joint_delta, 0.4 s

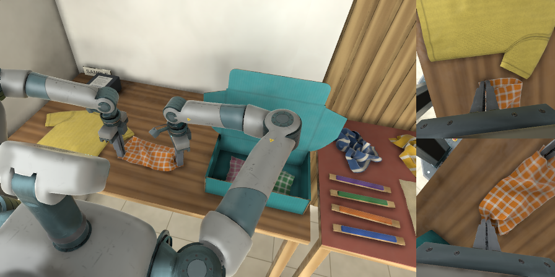R joints 101 22 -100 109 -82 82 -40, 537 -40 13, 0 0 -100, 82 58 0, 2. L joints 112 41 -115 119 100 -74 -17, 520 198 13, 0 0 -100, 100 0 0, 4. Torso joints 530. Base. Camera -126 -287 840, 70 15 -70, 24 -97 3

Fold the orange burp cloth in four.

R497499498499499500499499 L488499503446503492450503 B500500500
